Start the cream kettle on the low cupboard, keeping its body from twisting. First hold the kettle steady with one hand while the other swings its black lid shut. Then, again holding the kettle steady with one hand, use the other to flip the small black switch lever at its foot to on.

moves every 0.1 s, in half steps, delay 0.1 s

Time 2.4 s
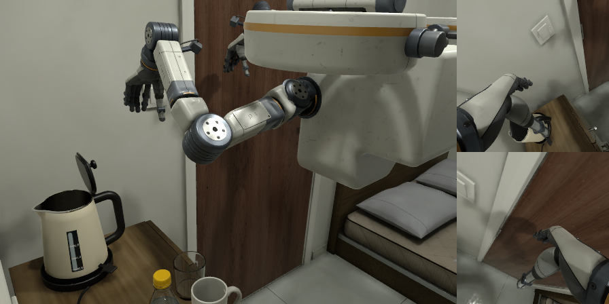C521 R506545568500600499438501578096t515488623i521606624m504606625r487607622l472604602e581521573 L449558473500600500561500421096t515512623i521394624m504394625r487393622l472396602e489556412

hold
R500504500 L500504500
R500512500e500512500 L500512500e500512500
R500526500e500526500 L500526500e499526502
R500538500e500538500 L500538500e500536500
R500546500e502544501 L500546500e503544499
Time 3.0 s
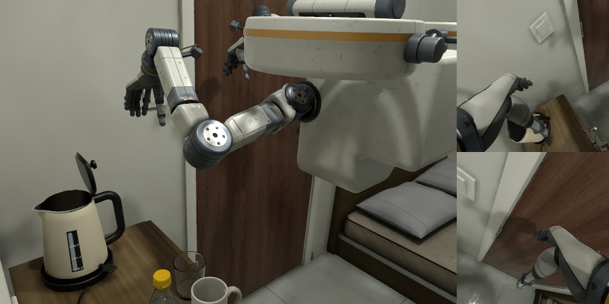C521 R506550568500600499438501578096t515488623i521606624m504606625r487607622l472604602e581526573 L449564473500600500561500421096t515512623i521394624m504394625r487393622l472396602e489561411

R500552500e501548503 L500552500e504548497
R500548500e501544503 L500546500e503544499
R500538500e500538500 L500538500e500538500
R500536500e500538500 L500538500e500538500
R500536500e500538500 L500538500e500538500
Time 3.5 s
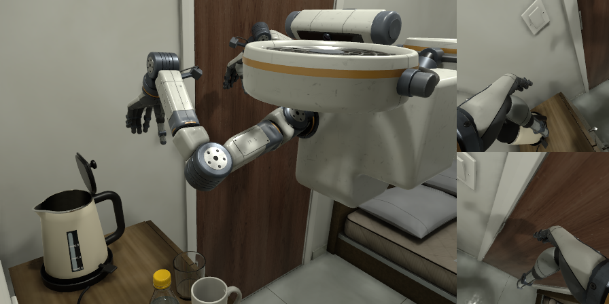C521 R506563568500600499438501578096t515488623i521606624m504606625r487607622l472604602e581538574 L449576473500600500561501421096t515512623i521394624m504394625r487393622l472396602e490573411

R500536500e500536500 L500534500e500536500
R500534500e501534498 L500534500e500534500
R500536500e501536498 L500536500e500536500
R500542500e500542500 L500542500e500542500
R500540500e500542500 L500540500e499542502
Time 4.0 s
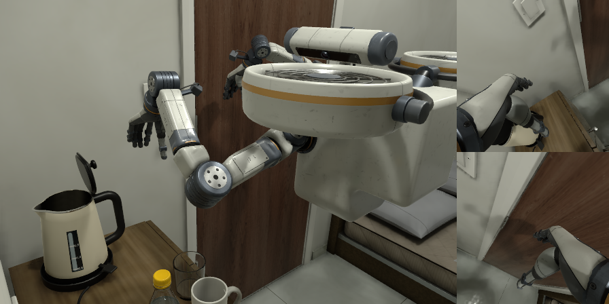C521 R506573568500600499438501578096t515488623i521606624m504606625r487607622l472604602e581549574 L449586473500600500561501421096t515512623i521394624m504394625r487393622l472396602e490583411

R500540500e500540500 L500540500e500542500
R500540500e500540500 L500540500e500540500
R500540500e500540500 L500540500e500540500
R500534500e499536497 L500534500e497536501
R500522500e497530496 L500522500e495530504
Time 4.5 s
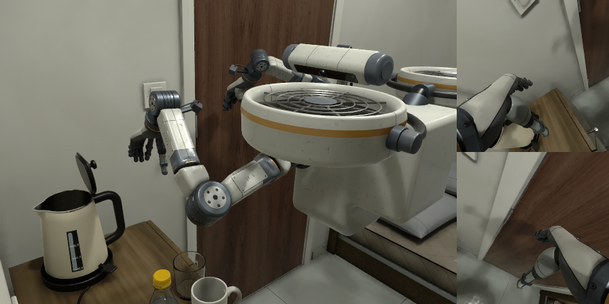C521 R506585568500600499438501578096t515488623i521606624m504606625r487607622l472604602e581559573 L449598473500600500561500421096t515512623i521394624m504394625r487393622l472396602e489594411

R500510500 L500510500
hold
hold
hold
hold
R493506487501494503500 L492520498494498506500t500496501i500504501m500505500r500505500l500503502
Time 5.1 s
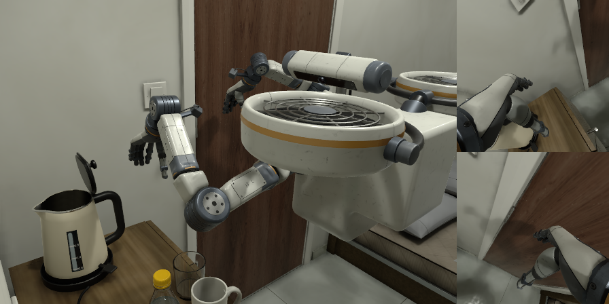C521 R506585568500600499438501578096t515488623i521606624m504606625r487607622l472604602e581561573 L449598473500600500561500421096t515512623i521394624m504394625r487393622l472396602e489596412

R489514471500486504500 L484540496489496512500t500489501i500512501m500512500r500512500l500509505
R481520455500480509500 L477556496485494519500t500488501i500514501m500512500r500512500
R476524448500476512500 L470564500480492523500t500487500i500511500m500512500r500512500l501509504
R472530439500470512500 L470564504477490524500t500488500i500511500m500512500r500512500l501510503
R472534432500466512500 L472560510477490524500t500488500i500511500m500512500r500512500l501510502e500506500
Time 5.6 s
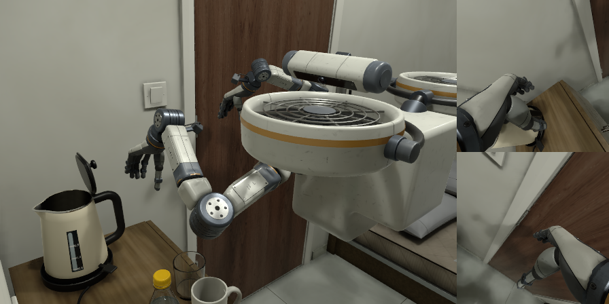C521 R501590558493600499426495567096t515488623i521606624m504606625r487607622l472604602e579566574 L442611472485598486566499425072t515497624i521410626m504409625r488409622l472407608e492598409

R473534430499466513500 L474550510477490524500t500494500i500502500m500501500r500506500l500506501e492504507
R471532429499466513500 L478538511477490524500t501484498i500507499m500503499r500504500l500504500e487496511
R471530436500470512500 L485526510481490522500t500496500i500503500m500502500e487490511
R474528444500474512500 L492520507483492518500t501485498i500511499m500508499e486490513
R480522454500478509500 L495512504485494515500t499506500i500499500m500502500
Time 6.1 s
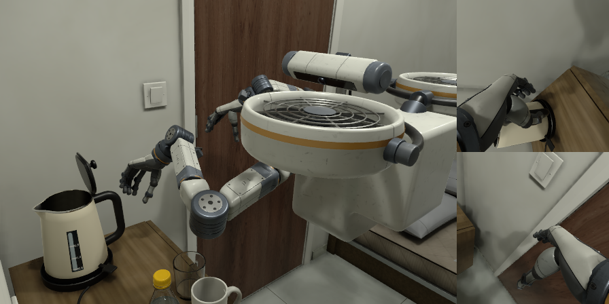C521 R493598540482598496410486542096t515488623i521606624m504606625r487607622l472604602e575573574 L436622474468588465573500431047t516481624i521421625m504418625r488419622l473417609e489597412

R486516467499484506500 L498506503490496510500t499507500
R494510483500492504500 L499502502t499509501
R498504495 L500500500499498502500
hold
hold
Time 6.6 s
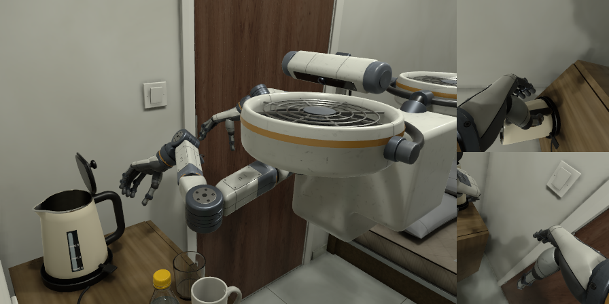C521 R491601533479597494407482533096t515488623i521606624m504606625r487607622l472604602e574575573 L435623474463583459575500434052t515487624i521420625m504420625r488419622l473417609e487596413

hold
hold
L483506481t501496500i500501500r500502500l500502500
L467512461t501490499i500504500m500502500r500506500l500506500
L460512453t500495500i500505500m500504500r500505500l500504500
L459508454t500496500i500505500m500510500r500505500l500504500
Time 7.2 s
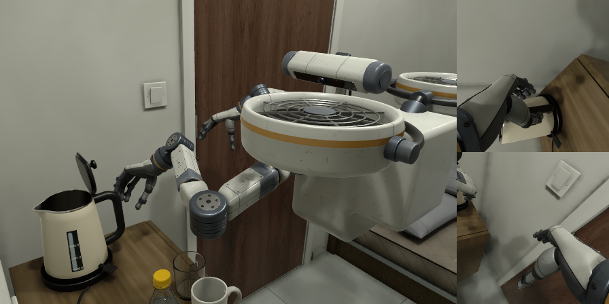C521 R491601534479597494407482533096t515488623i521606624m504606625r487607622l472604602e574575573 L429625466463583459575500434042t515480624i521424625m504422625r488424622l473422609e491600411

L467506461t500498500i500505500m500509500r500505500l500504500
L477504471t500497500i500504500m500504500r500505500l500504500
L487500486t500497500i500504500m500502500r500504500l500504500
L496500495i500501500l500503500
Lt501488498i500506499m500504500
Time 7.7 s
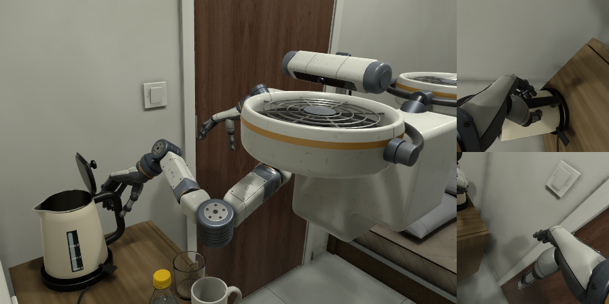C521 R491601534479597494407482533096t515488623i521606624m504606625r487607622l472604602e574575573 L424625461463583459575500434032t515477624i521429625m504430625r488430622l473427609e493602409

L500500500t500498500i500501500m500500501r500504500l500505500
Lt500490498i500506499m500503500r500505500l500506500
Lt499504501i500503501m500505500r500505500
Lr500505500l500505500
Li500498501m500505500r500505500l500505500
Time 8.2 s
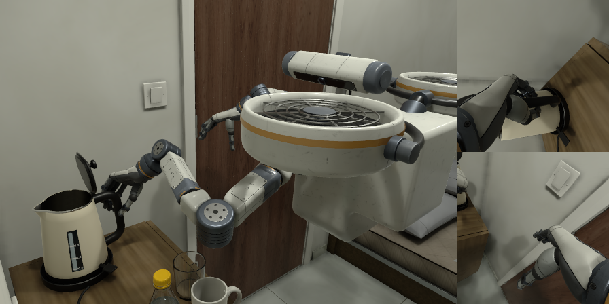C521 R491601534479597494407482533096t515488623i521606624m504606625r487607622l472604602e574575573 L424625461463583459575500434023t515473624i521435626m504436625r488436622l473434609e493602409

Lm500505500r500505500l500505500
Lt500501500m500505500r500505500l500505500
Lm500505500r500505500l500501500
Lm500505500r500505500
Lt501495499i500504499m500501499r500501500l500501500
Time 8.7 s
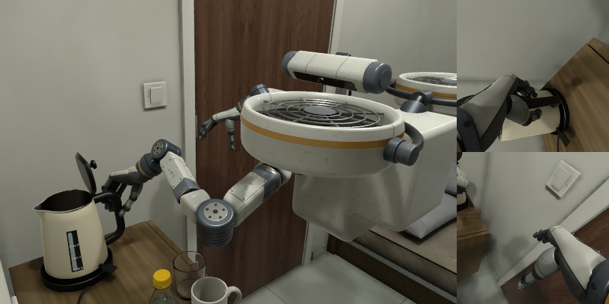C521 R491601534479597494407482533096t515488623i521606624m504606625r487607622l472604602e574575573 L424625461463583459575500434023t515475624i521432626m504442626r488444622l472439609e493602409

Lt502484496i500510497m500503498r500499500
Lt503473492i499515496m500506497l500502499
L502498501t502474491i499512496m500507497l500503499
L508494507500500500500t503474490i499514495m501508496
L517492511t503475490l500502500
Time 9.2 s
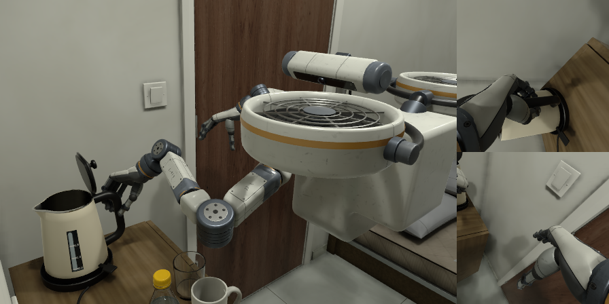C521 R490601534479597494407482533096t515488623i521606624m504606625r487607622l472604602e574575573 L425625461464583458575500434015t515469623i520437625m504442625r488443622l472440609e493602409

L526490519t503473489i500517494m501511495r500502500
L535490528
L544492536l500503500
L546492537
L548492538
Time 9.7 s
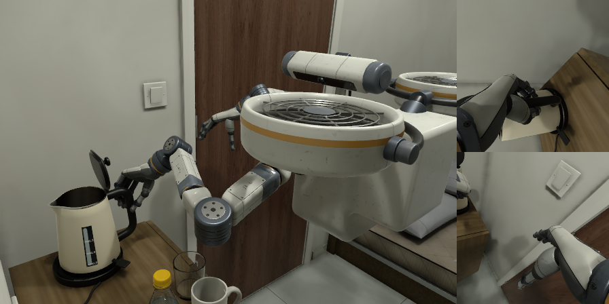C521 R490601534479598494407482533096t515488623i521606624m504606625r487607622l472604602e574575573 L434625468464583458575499434014t516469624i521437625m504443625r488445622l473440610e492601410

L548492538
L539492533
L528494524t501479493i499512496m500507497
L516494516t500493498i500504499m500502499l500501500
Lt500501500i500499500m500499500r500499500l500499500
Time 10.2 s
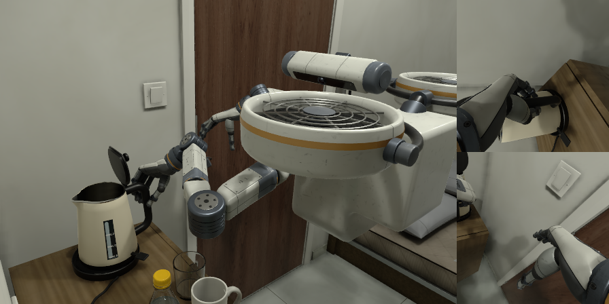C521 R490601534479597494407482533096t515488623i521606624m504606625r487607622l472604602e574575573 L442625474464583458575499434016t515470624i521437625m504442626r488445622l473440610e489598412

Lt500503500i500497500m500497500r500496500l500497500
Lt501504500i500495500m500495500r500494500l499495500
Lt500511500i500488500m501485499r500482500l500486500
Li500492500m501485499l500488500
L500500500t499505500m500489499r500488500l501491499
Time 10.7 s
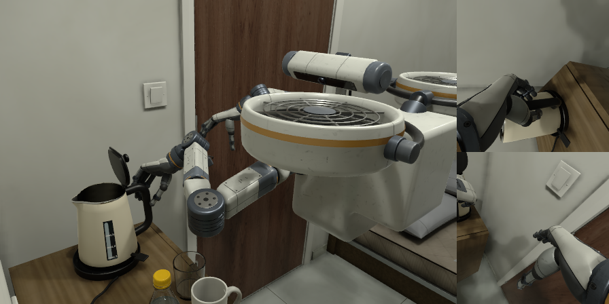C521 R491601534479597494407482533096t515488623i521606624m504606625r487607622l472604602e574575573 L442624475463583459575500434039t515481624i521427625m504428625r488429622l473427610e488598413

Lm500498500l500496499
hold
hold
hold
Rt505503501i500503499
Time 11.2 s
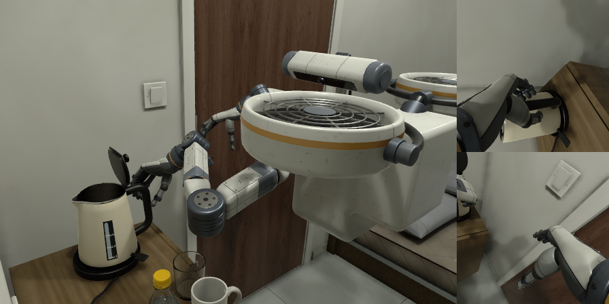C521 R491601534479597494407482533096t515488623i521606624m504606625r487607622l472604602e574575573 L442624475463583459575500434041t515481624i521426625m504425625r487425622l473423609e488598413

Rt534524502i501513494m500508499r500503499
Rt557554489i503522488m500522494r499512496l498504497
Rt552579468i505531477m500535486r497525488l494507495
Rt514587454m500531484r496527484l491513489
Rt485565462m501521486r497519487l491515486
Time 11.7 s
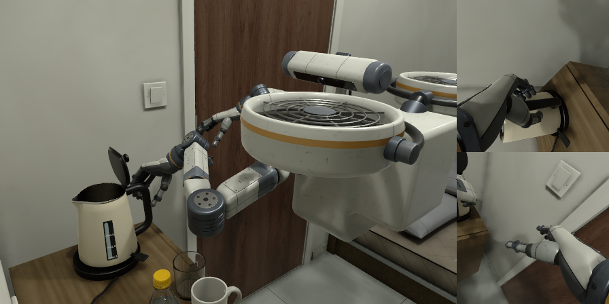C521 R491601534479597494407482533043t577582586i526637605m504644611r484634608l465612597e574575573 L442624475463583459575500434041t515481624i521426625m504425625r487425622l473423609e488598413

Rm501512489r498510492l494511489
Rt485512495i501505495r499508492
Rt493504498r499505494l498504495
R498502495499496502500l498505494 L503504504500502500500t500506500i500494500m500494500r500494500l500495500
R495504484500490504500t497501500i500503496 L507510513503504499500
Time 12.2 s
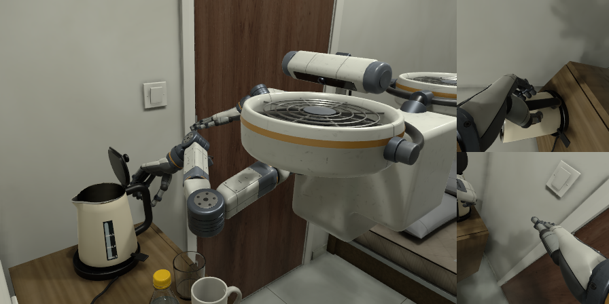C521 R490601533478597493407481531029t557603574i527642600m505653602r482644598l461620589e574575574 L443625475463583459574500433046t515484624i521423625m504422626r487422622l473421609e488598413

R491510470502482505500t498501500r500501499 L512514523507508499500l500495500
R487516458501476507500i500504495 L517520530511512501500
R484518450500472509500t501500500i501504495 L522518531515516502500e515512490
R482520446501472510500 L524506527518522501500e528522479
R482522442501472510500 L522488514521526500500
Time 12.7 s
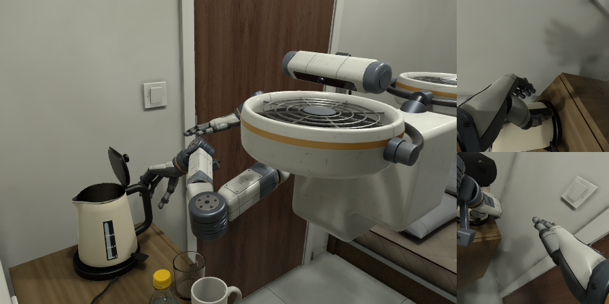C521 R487605521473596489404474510030t556604574i527644597m505653602r482645597l460621588e571580572 L447628483458587474565508424052t515487624i521420625m504419625r487419622l473417609e491601410

R482522442501472510500 L517468498523526499500
R481524439501472510500t501500500 L510448483523526499500t500494500i500505500m500505500r500505500l500506500
R479526438501472510500 L504430468522528501500
R478526437501472510500t499500500 L500420459522526501500i500505500m500505500r500505500l500505500
R475526438501472510500t497501500 L497414457521526500500t500496500i500504500m500505500r500506500l500506500
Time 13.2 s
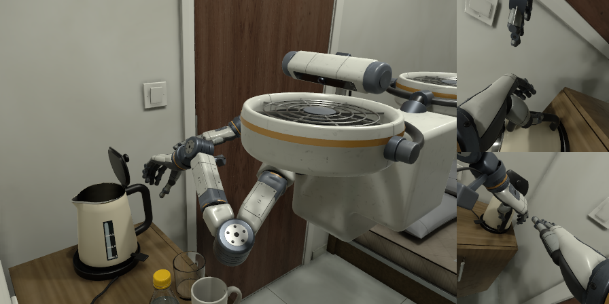C521 R481612505468593482407465485030t557603574i527644597m505653602r482645597l460621588e564586568 L450613478455589504545526414042t515482624i521425625m504424625r487424622l473423609e505614406

R471526436501472510500e472500476 L496410459519526499500t500496500i500504500m500505500r500506500
R469528437501472510500t499501500e468486471 L495408460519524499500i500504500m500505500r500506500l500505500
R468524443501474510500e469492469 L494412465518522501500t500496500i500504500m500505500r500506500l500505500
R467520452502478508500 L494422474516520500500t500496500i500504500m500505500r500506500l500505500
R470516463502482505500i500502498 L495436484513518501500t500496500i500504500m500505500r500506500l500505500
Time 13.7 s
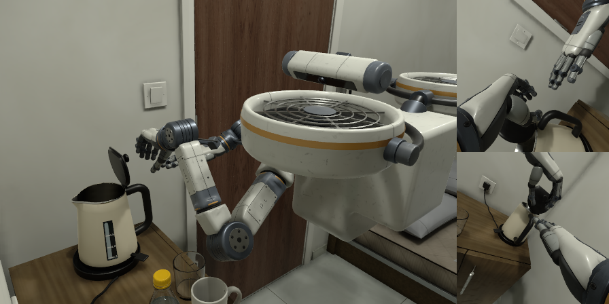C521 R471619487466591475418458460030t556604574i527644596m505653602r482645597l460621588e556586559 L448587469459586531524543413028t515476624i521432625m504433625r488435622l473432609e500611408

R476512473500486504500t501500500 L497450489511514501500t500496500i500504500m500505500r500506500l500505500
R485506485500490504500 L497468494507508499500t500496500i500504500m500505500r500506500l500505500
R494502494i500499501 L498486499t500496500i500504500m500505500r500506500l500505500
R498500499l501500500 Lt500496500i500504500m500505500r500506500l500504500
Ri500498502l501500500 Lt500496500i500504500m500506500r500506500l500505500
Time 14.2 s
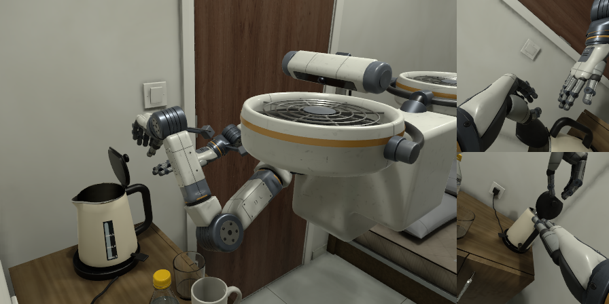C521 R469620484465590473422456455030t557604574i527644596m505653602r482645597l460621588e553586555 L448581468461584537519547414017t515471624i521438625m504440626r487443622l473439609e496608410

Rt499500500 Lt500495500i500504500m500506500r500506499l500505500
Rl499500500 Lt500495500i500504500m500506499l500505500
Rl499503496 Lt500495500i500504500m500506499r500502500l500505500
Lt500495500i500504500m500504500
Lt500495500i500505500
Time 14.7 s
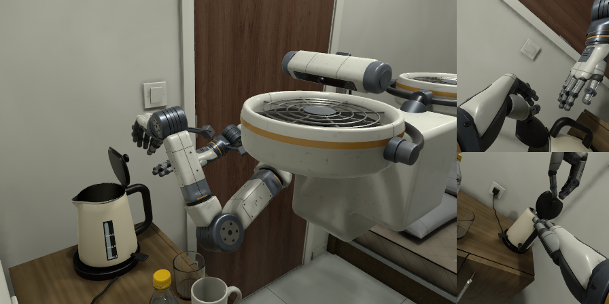C521 R469620484465590473422456455029t556604574i527643597m505653602r482645597l461621588e553586555 L448581468460584537519547414002t515463624i521444625m504449625r487449622l473446609e496608410

R498500499 L498500499t500495500i500505500
R490500492 L494502499t500495500i500505500
R478500486 L487504499t500496498i500502499m500501499
R464504478 L478506495t501486495i499507497m500503498
R460508473 L476508489t501483493i499509496m500504498
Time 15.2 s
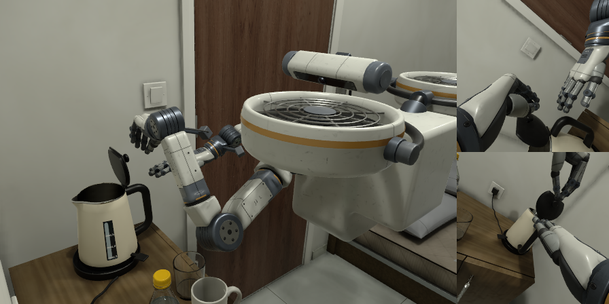C521 R464620481465590473422457456029t556604574i527643597m505653602r482645597l461621588e550586550 L445582467461584537519546414000t515458624i521448625m504450625r487449622l473447609e496608410

R469510478 L477510487t501493498i499504499m500501500
R480514487 L482508488t501498500i500503499
R489518496e495520488 L485506490t500499499i500502499
R494518499e500530496 L487504490t500498499m500501499
L493502496
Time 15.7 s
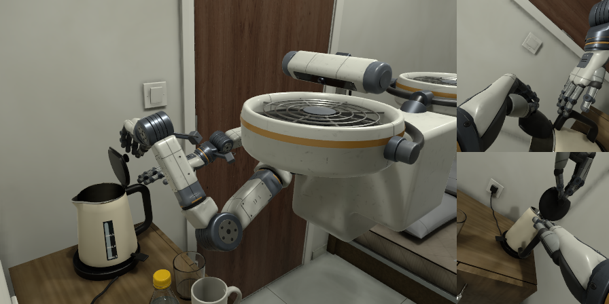C521 R459624478465590473422456456029t556604574i527643597m505653602r482645597l461621588e547590544 L440584464461584537519547414000t515458624i521448625m504451625r487449622l473447609e495608410

R500504500m500500501
Rm499499502 Lt500497499i499503499
Rm499499501
R500502500501500498500
R500504500 Li500503499
R499506502
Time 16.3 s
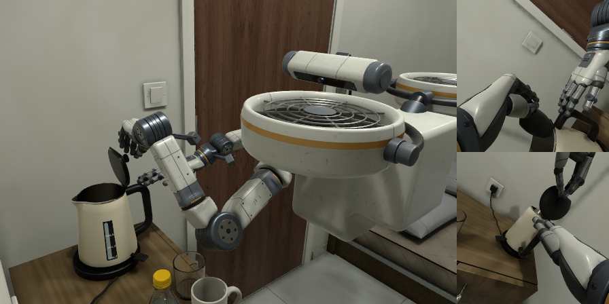C521 R459625478465590473422456456030t556604574i527643597m504654601r482645597l461621588e547591544 L440584464460584537519547414000t515458624i521448625m504450625r487449622l473447609e495608410

Rm500498503
hold
Rm499497504
Rm499497503
hold
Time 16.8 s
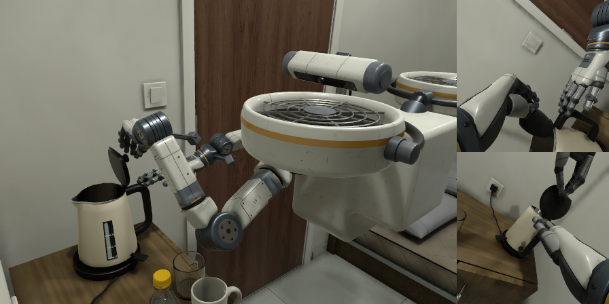C521 R459625478465590473422456456030t556604574i527643597m505655600r482645597l461621588e547591545 L440584464460584537519547414000t515458624i521448625m504450625r487449622l473447609e495608410

Rm498497504
R500504500m498496505
hold
Rm499497503
Rm499497504
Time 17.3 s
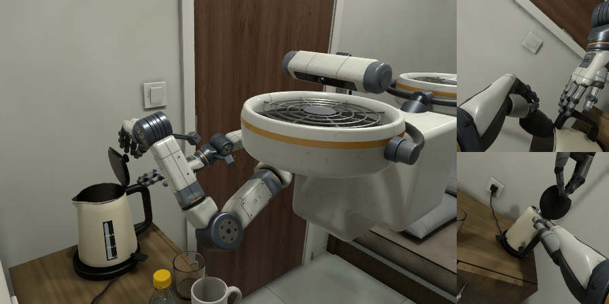C521 R459625478464590473422456455030t556604574i527643597m504655600r482645597l461621588e547591545 L440584464460584537519547414000t515458624i521448625m504450625r487449622l473447609e495608410

Rm499496505
Rm499496505
R498506499
R497508501
Rm499496504e501508498
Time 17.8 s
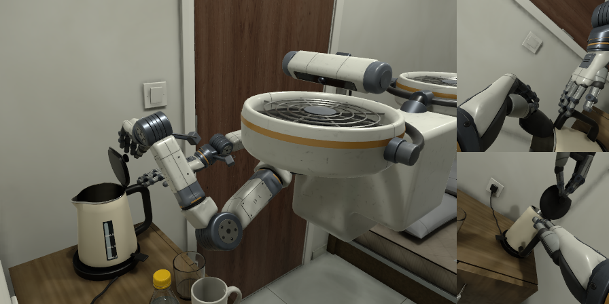C521 R459625478464589473422455456031t556604574i527643597m505656600r482645597l461621588e547591545 L440584464460584537519547414000t515458624i521448625m504450625r487449622l473447609e495608410

R500508500
Rl500499500
Rm498492507
Rm498492508 L496502495
Rm498493507l499504495 L471506477503498495500e499490497
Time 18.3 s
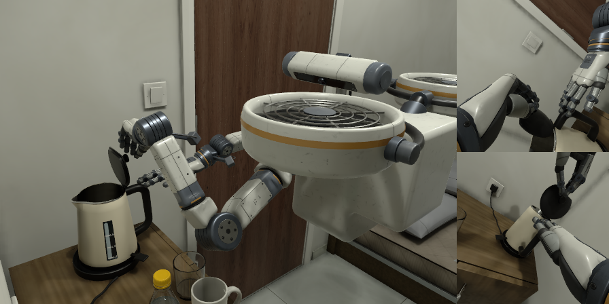C521 R459626478464589473422455456030t556604574i527643597m504655599r482645597l461618591e547593545 L440584464460584537519547414000t515458624i521448625m504450625r487449622l473447609e495608410

Rm499489510 L444508460504494489500e492478498
Rm499489511 L437512453503490486500
L440516455504490484500
Rm499491510 L444526457505488482500
Rm499491510 L448536462505488482500
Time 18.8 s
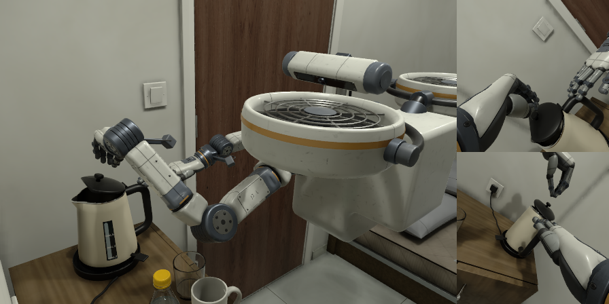C521 R459625478464589473423455456030t556604574i527643597m504654600r482645597l461621588e547592545 L423589451471588538534547418000t515458624i521448625m504450625r487449622l473447609e492603411

Rm500490511 L457544469505488482500
Rm500491509 L467546477506490485500
Rm500491510 L476544482504492489500
L483540486502494492500
L490534492
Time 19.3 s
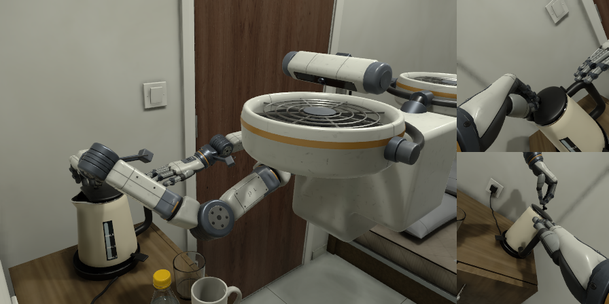C521 R459625478463589473423455456030t556604574i527643597m504653602r482645597l461621588e547593545 L417598447477588541544547423000t515458624i521447626m504450625r487449622l473447609e491602411

L493536496499498497500
L492544498
Rm501492508 L492550498
L492550498
hold
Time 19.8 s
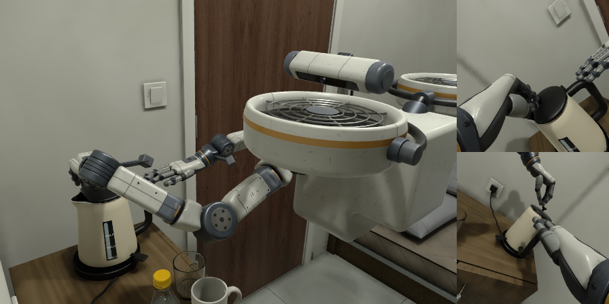C521 R459625478463589473422455456029t556604574i527643597m503653602r482645597l461621588e547592545 L417598446475587543544550425000t515458624i521446626m504450625r487449622l473447609e492604411

hold
Rm502493508 L491520500e500488496
L494494499490498492500
L512474495491490495500
L537462491491484495500
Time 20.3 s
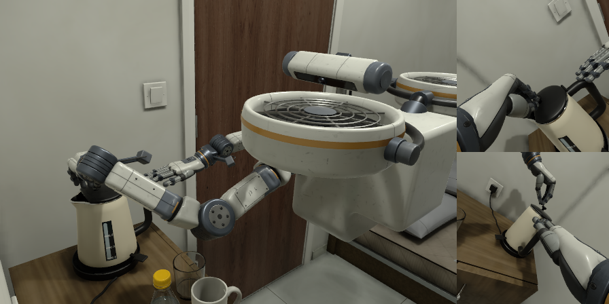C521 R459625478463589472423454456030t556604574i527643597m505654602r482645597l461621588e547593545 L419595445477590538549544425000t515458624i521448625m504450625r487449622l473447609e492602411

L559484485490478494500
Rm500491508 L570514482490474494500
L567542482491474495500
Rm499492507 L558564486491478495500
Rm499493507 L546578491493482496500
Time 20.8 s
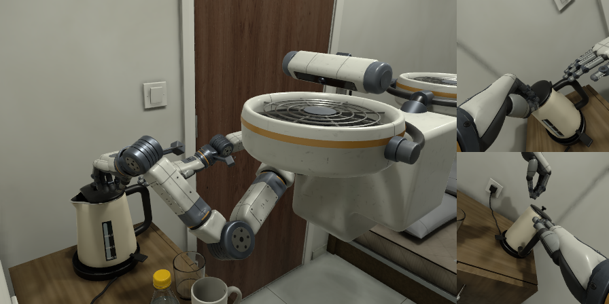C521 R459625478463589472423454456029t556604574i527643597m505653602r482645597l461621588e547593545 L435602441474593525565536434000t515458624i521448625m504450625r487449622l473447609e505615406

Rm499492508 L536586497493484496500
Rm499493508l500499500 L528588504494486494500e568546501
Rm499491509 L519590506496486495500
Rm500492509 L513592510495486497500
Rl499504495 L507592513495488497500
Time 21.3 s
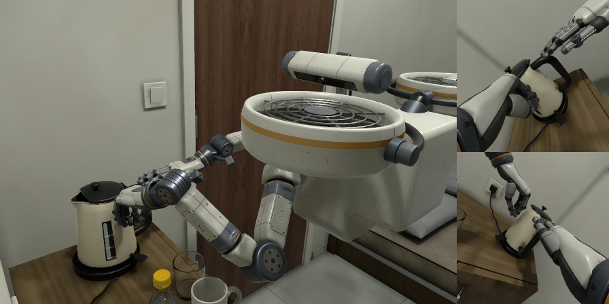C521 R459625478463589473423455456030t556604574i527643597m504653602r482645597l461618591e547592545 L442629442474595515577530443000t515458624i521448625m504450625r487449622l473447609e523628408

L501580514495490497500
L497568514497492498500
Rm499492508 L497556510
L499548502
L498540499
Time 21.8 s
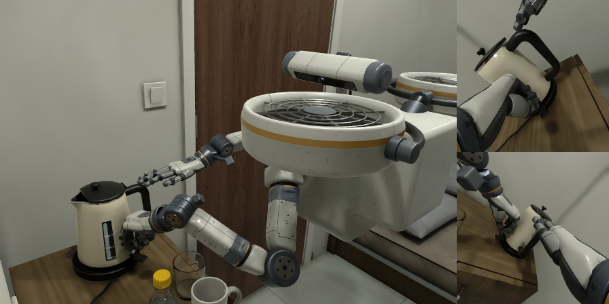C521 R459625478463589472423454456029t556604574i527643597m504653602r482645597l461620588e547592545 L442644444474596512580528446000t515458624i521448625m504450625r487449622l473447609e531635412

L498532499
L500530500
L500528500t501492498i499505498m500502499
L498518499t501489496i499507497
Lt501490497
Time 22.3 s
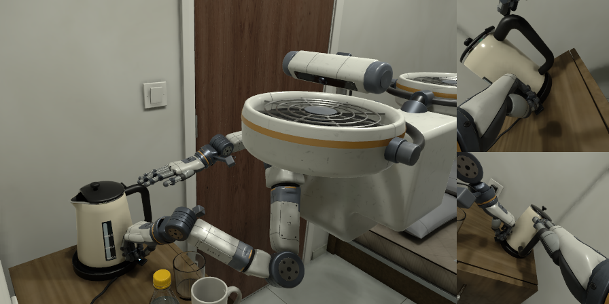C521 R459625478463589473423455456029t556604574i527643597m504653602r482645597l461621588e547592545 L442650444474596512579529446000t515456623i521448625m504450625r487449622l473447609e533636414

L497512501t503480491i499513495m501505497
Lt504472486i499517493m501508496
R498504499m500492508 L497510501498498499500
R498490499 L500500500496492500500
R500476500e501470503 L499488502492484502500
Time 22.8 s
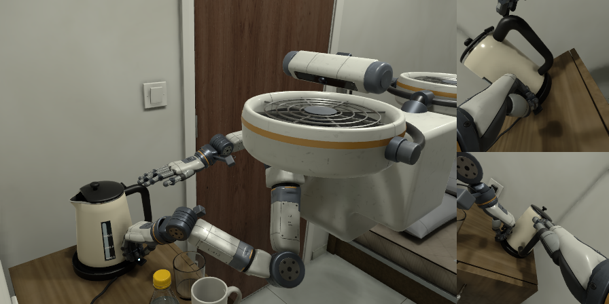C521 R459624478464589473422455456028t556604574i527643597m504651604r482645597l461621588e547592545 L442649444473596510581528448000t513455623i517447626m505451625r487449622l473447609e533637414

R514472508m500495505 L503480506486476504500t505474486
R533470518 L509478509484472507500i502518492
R554466535m500505495 L510484510484470507500
R569464545m500507493 L509490512484470507500
R577462552e557468575 L511494513484468507500i496515493
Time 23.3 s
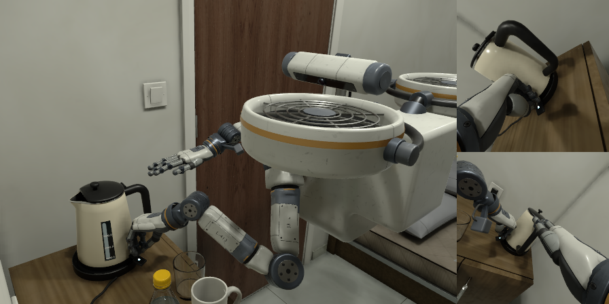C521 R470616485465590474422457456028t556604574i527643597m504651605r482645597l461621588e554585556 L444645446468594490590527466000t515452622i525450625m505450625r487449622l473447609e534640418

R577464552e562460569 L513500514484468507500t503481490i495512494m500507496
R577466552m500501499e566462562 L513502514484468507500t502489495i495507497m500504498
R578468553e573472559 L515504515486468508500t501498499i498503499m499502500
R580468554e577474552 L516504516487466507500t501505501i500501500m499500500
R577468552 L517506519487466507500t500504500
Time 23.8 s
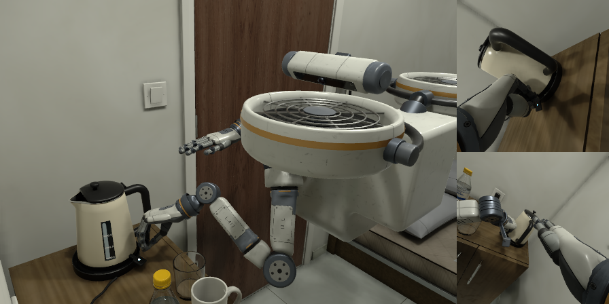C521 R491607500465590474422456456030t556604574i527643597m504653602r482645597l461621588e573576573 L448646449468589468595531491000t514453622i522448626m503450625r487449622l473447609e533646428

R562474541 L518506521489466508500i500501500
R544482529 L520506522491466509500t500502500
R522490514 L519506527493466508500
L521504532495466509500
R500500500 L520504538498468508500
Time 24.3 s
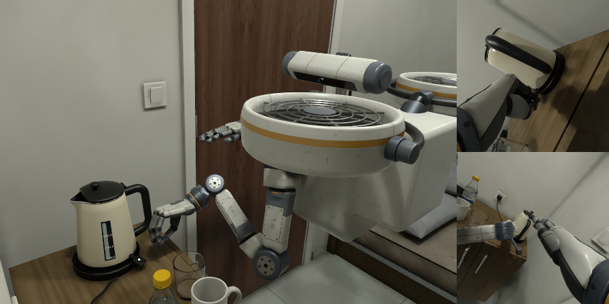C521 R501602506465590474422457455030t556604574i527643597m504653602r482645597l461621588e584574578 L454647457475584452589539522000t514455622i522448626m503450625r487449622l473447609e530651443

Rl500499500 L518506546503468511500
L513506555512472511500
L504506562519476511500
Rl499504495 L492506564524484511500
L480506560528494511500
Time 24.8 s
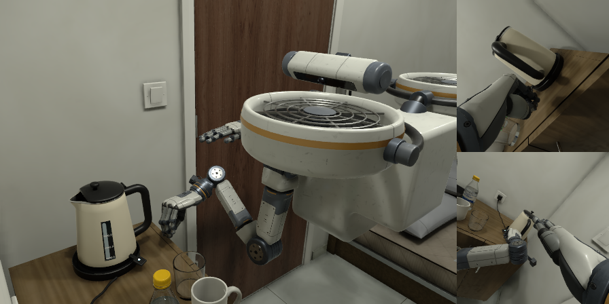C521 R501602506465590474422457455030t556604574i527643597m504653602r482645597l461619590e584574578 L456649471477588458579542545000t514455622i522448626m503450625r487449622l473447609e527653461

L474506552528500511500
L474504543525502509500
L475502532519502506500
L481502522514504503500
L489500512508502502500
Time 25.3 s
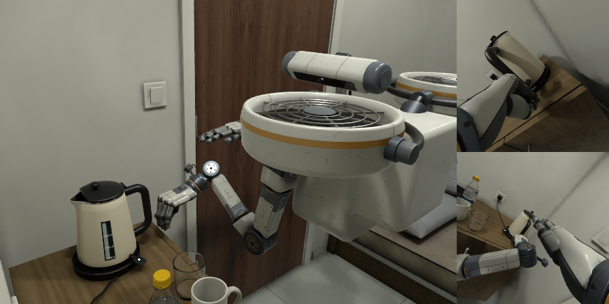C521 R501602506465590474422457455030t556604574i527643597m504653602r482645597l461620588e584574578 L449650483470593478577537553000t514455622i522448626m503450625r487449622l473447609e525652469

hold
hold
hold
L490500485
L477498471e485500478
L468498466
